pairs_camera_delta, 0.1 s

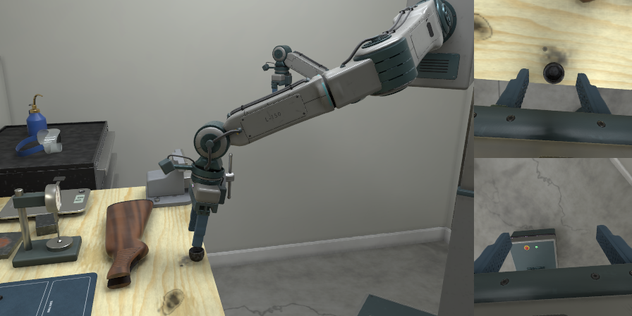R 201 -263 1933, 0 95 30, 54 -25 80, 110. L -88 160 908, -20 95 25, -21 -29 93, 61. Camera 490, 0 -95 -30

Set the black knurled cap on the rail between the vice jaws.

R: position x=+0 y=+0 z=+0 rotation rx=+0.0 ry=+0.0 rz=+0.1 | L: position x=+1 y=+16 z=+5 rotation rx=+0.1 ry=+0.0 rz=+0.0
